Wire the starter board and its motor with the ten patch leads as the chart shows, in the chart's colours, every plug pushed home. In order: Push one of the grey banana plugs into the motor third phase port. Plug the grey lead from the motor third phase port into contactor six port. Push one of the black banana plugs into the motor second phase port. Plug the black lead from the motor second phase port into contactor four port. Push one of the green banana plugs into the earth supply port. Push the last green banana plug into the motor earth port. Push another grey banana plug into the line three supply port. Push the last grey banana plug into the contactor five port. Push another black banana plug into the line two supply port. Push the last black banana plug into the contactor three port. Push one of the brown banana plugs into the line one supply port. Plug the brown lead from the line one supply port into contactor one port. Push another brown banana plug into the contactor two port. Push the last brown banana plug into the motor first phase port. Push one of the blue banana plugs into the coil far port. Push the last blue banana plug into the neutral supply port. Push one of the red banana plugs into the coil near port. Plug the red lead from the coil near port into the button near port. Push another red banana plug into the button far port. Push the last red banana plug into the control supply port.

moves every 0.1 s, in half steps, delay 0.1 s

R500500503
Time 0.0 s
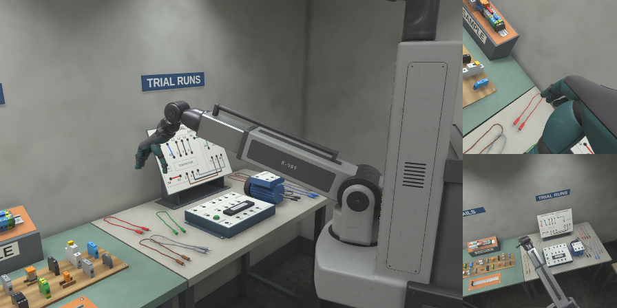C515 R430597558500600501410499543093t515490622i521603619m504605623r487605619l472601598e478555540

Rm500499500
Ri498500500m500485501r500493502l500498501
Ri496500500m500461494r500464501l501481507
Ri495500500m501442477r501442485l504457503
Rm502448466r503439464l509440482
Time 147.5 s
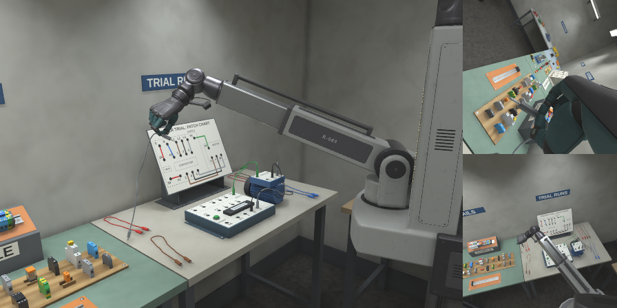C515 R440566548461592506451485414000t518542603i520554603m507533570r492529564l483531556e492533565

hold
hold
hold
hold
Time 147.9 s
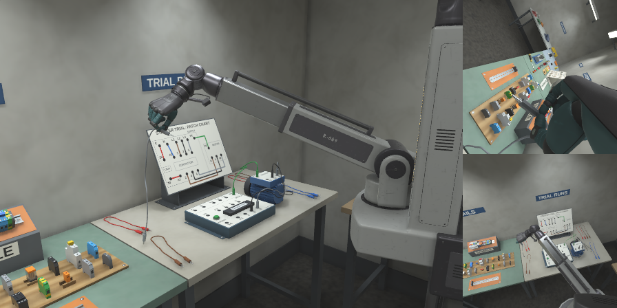C515 R439563548459591507451485414000t518542603i520554603m507533570r492529564l483531556e492531565

hold
R501500504
hold
R501500504
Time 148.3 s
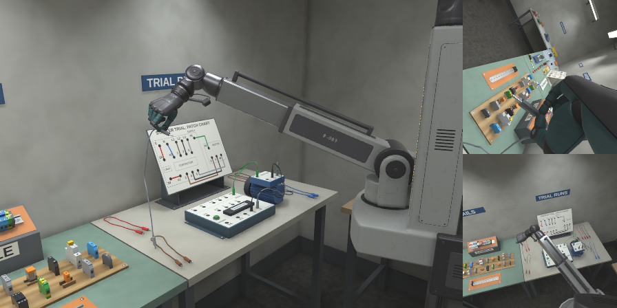C515 R439564549459591507451485414000t518542603i520554603m507533570r492529564l483531556e492531565

hold
hold
hold
hold
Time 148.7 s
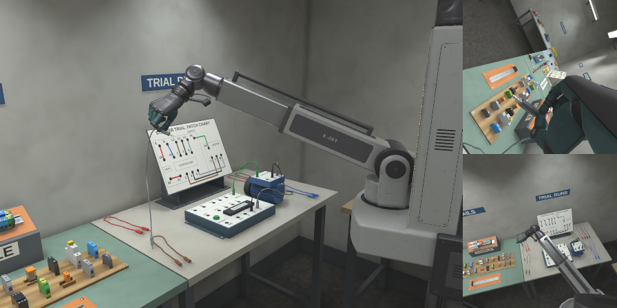C515 R439564549459591507451485414000t518542603i520554603m507533570r492529564l483531556e492531565

hold
hold
hold
hold
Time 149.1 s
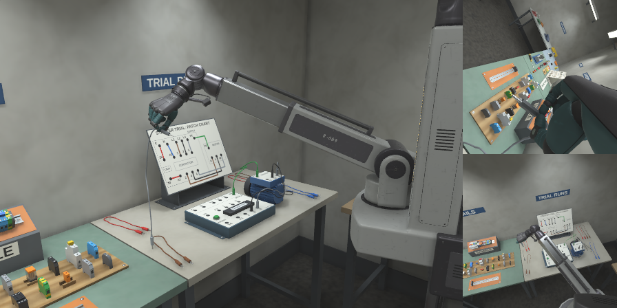C515 R439564549459591507451485414000t518542603i520554603m507533570r492529564l483531556e492531565

R509488518500502500500
R522482536502506499500
R535504556504516499500
R545534572509532498500
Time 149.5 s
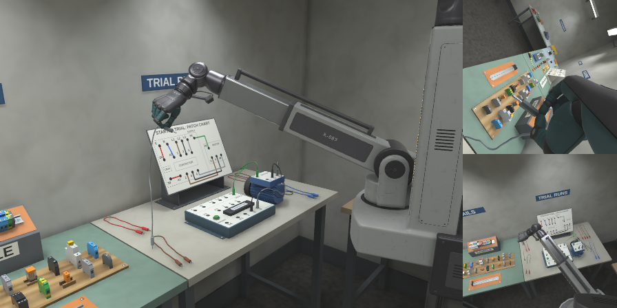C515 R442562554460591509449486415000t518542603i520554603m507533570r492529564l483531556e495529567

R551554579513548497500t500503499i500496498
R551560579517560496500t500504498
R550564578519566495500i501495497
R549566576519566495500t500505497i501494496
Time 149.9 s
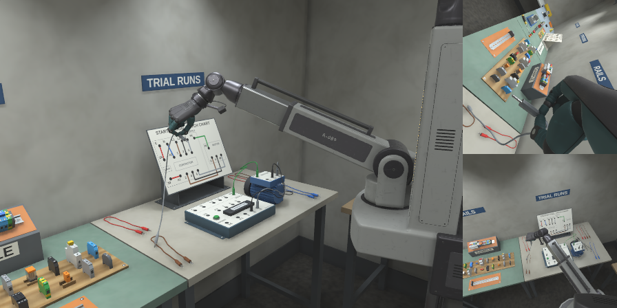C515 R454573571469590531421494439000t518542603i519554603m507533570r492529564l483531556e509537568

R547568578520566496500
R547568578520566496500
R546568576522566495500
R544568577521568494500
